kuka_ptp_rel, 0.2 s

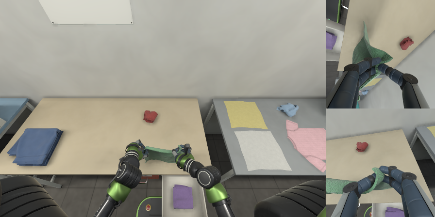R joints -17 -37 134 42 -47 73, 391 -95 1048, 76 5 -64, 2 -100 -6, 0, tips 0 -5 141, 12 6 144, -12 6 144. L joints -33 -33 136 -46 -52 -104, 392 106 1049, 50 -24 -83, 83 42 38, 0, tips 0 2 140, 12 -7 144, -12 -9 145. Torso joints 762. Base. Head 0 52. Camera 106 0 1762, 62 0 -78, 0 -100 0

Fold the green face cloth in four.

R: PTP_REL {A1 0.22, A2 0.57, A3 -1.72, A4 0.65, A5 0.41, A6 -0.71}
L: PTP_REL {A1 0.23, A2 0.52, A3 -2.01, A4 -0.44, A5 0.72, A6 0.53}
